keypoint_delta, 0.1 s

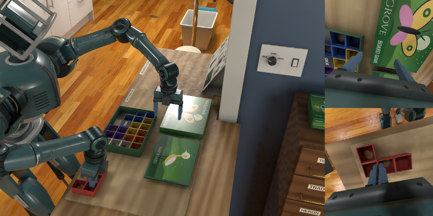R -228 956 882, -13 99 3, 25 0 97, 4. L 36 916 1230, 0 100 0, 97 0 -25, 90. Base. Camera 992, 1 58 81, 100 -1 0

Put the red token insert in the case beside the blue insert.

R500494500501500504499500496 L500500500
